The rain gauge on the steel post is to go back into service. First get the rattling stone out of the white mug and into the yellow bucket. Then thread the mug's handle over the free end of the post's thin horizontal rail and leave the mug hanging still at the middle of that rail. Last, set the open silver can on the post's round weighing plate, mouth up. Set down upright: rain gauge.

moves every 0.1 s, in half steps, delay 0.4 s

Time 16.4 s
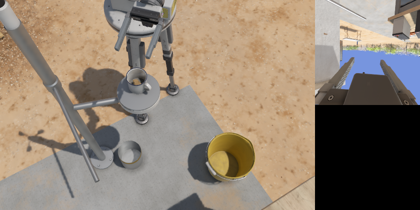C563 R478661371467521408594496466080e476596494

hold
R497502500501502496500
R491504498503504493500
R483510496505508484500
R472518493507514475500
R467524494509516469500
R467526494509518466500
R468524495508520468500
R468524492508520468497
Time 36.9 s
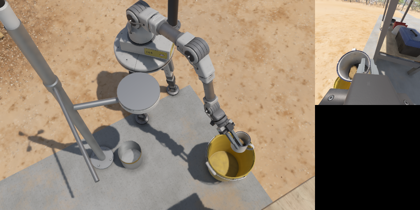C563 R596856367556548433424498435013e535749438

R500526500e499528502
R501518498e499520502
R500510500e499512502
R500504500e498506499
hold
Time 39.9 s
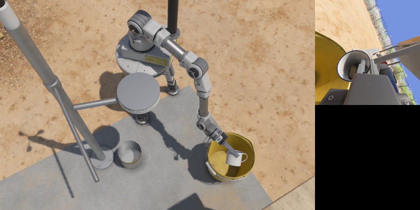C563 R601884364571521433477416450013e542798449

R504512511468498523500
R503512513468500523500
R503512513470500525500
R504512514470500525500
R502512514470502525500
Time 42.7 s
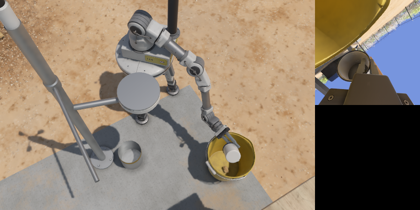C563 R604896377560504420560432542013e543820467

R425414463489508463500
R425414463490508464500
R425414463492510462500
R428416462492508462500
R425416460492508462500
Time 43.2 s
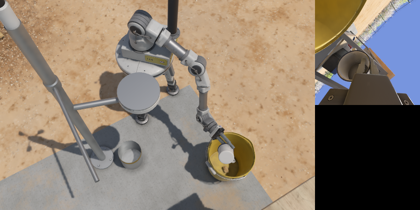C563 R592881371555487418546423543013e545815464

R425414460490508464500
R428418462492508465500
R426418461493508464500
R426416458493508464500
R427416457492508465500
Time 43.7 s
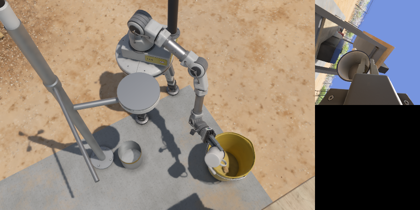C563 R573860362542466416523415546013e544806455

R429418458492508465500
R429418458492508465500
R427416457492510465500
R430418456490510464500
R431418455490510464500
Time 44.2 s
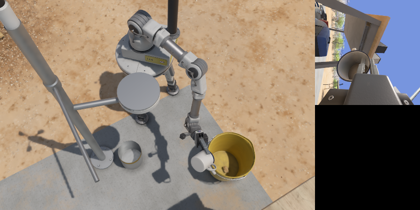C563 R551835350519448417495415552013e540794445

R431420455490510464500
R431422458490510464500
R430422459490508464500
R427422460489508466500
R425422460488508467500e467456481
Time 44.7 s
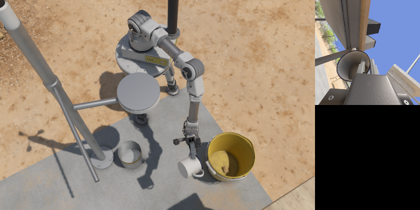C563 R533815339496440420474423559013e533780435

R423422461486506466500e467458484
R425424465486506466500
R424426467487506469500
R422426466487504469500
R418428468485504467500
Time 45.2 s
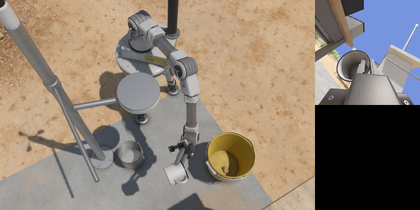C563 R511791327466439428455443569013e524767429

R420428472485504467500
R420430472484504469500
R416430474484504466500
R416432474484504466500
R415430475482504468500
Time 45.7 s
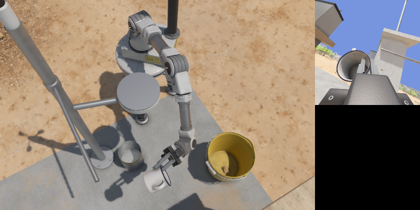C563 R490771317444445438445469578013e513756424

R414434477482504468500
R418438480482504468500
R436450484486502476500
R459470490491502485500
R478484495495502491500
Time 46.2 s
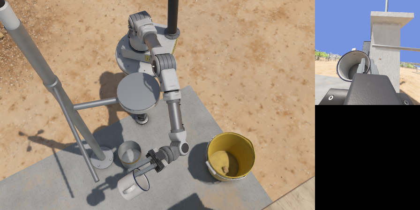C563 R467752310426457449443500582013e500749421

R490492497
hold
hold
hold
hold
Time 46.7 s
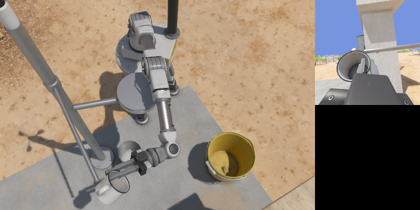C563 R451741306416468455448520583013e491750418

R497500510493500497500
R492502519488500493500
R486500530491502495500
R479500539
R472500547
R469500555500502500500
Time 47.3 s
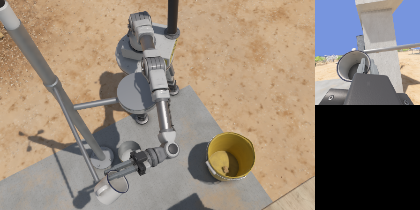C563 R451741306416468456448521583013e491749418

R463498568500504500500
R456500583498506499500
R450500591497510500500
R450500594499512502500
R452500595499516502500
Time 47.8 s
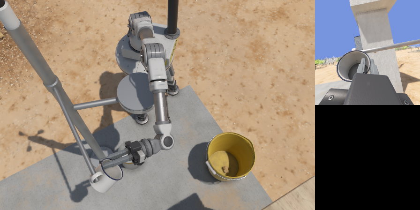C563 R445741318415468458449527582013e491734425

R453500593499518502500
R462502572499518502500
R477502548498516499500e504492508
R490506522498510499500
R497510507500504500500
